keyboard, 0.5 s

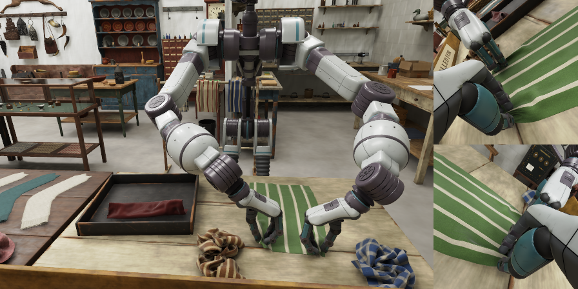R 134 581 725, 2 100 0, 99 -2 -11, 7, tips 21 42 154, 30 70 155, 6 69 155. L 286 581 677, -2 100 0, 99 2 -11, 7, tips 21 -41 154, 30 -68 155, 5 -69 154. Base. Camera 1402, -1 36 93, 100 2 0

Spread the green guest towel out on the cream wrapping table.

R> d1 x7 thumb 0 8 0 index 0 -8 0 middle 0 -3 0 L> a1 x7 thumb 1 -4 0 index 0 3 0 middle 0 3 0
